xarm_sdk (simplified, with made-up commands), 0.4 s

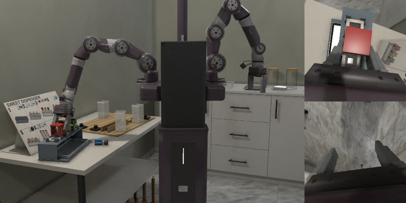R 53 -416 299, 0 0 -100, 92 40 0, 94. L -140 634 132, -59 13 -79, 20 98 2, 56. Base. Camera -1833 105 592, 98 3 -19, 3 -100 -1
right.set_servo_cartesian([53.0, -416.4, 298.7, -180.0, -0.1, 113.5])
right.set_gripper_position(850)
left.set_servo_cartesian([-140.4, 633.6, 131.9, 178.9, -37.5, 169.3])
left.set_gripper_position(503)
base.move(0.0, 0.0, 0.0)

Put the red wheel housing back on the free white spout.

right.set_servo_cartesian([53.0, -416.3, 298.7, -180.0, -0.1, 113.5])
left.set_servo_cartesian([-139.8, 633.3, 139.9, 179.0, -37.2, 169.1])
left.set_gripper_position(390)
base.move(-0.2, -0.1, 0.0)
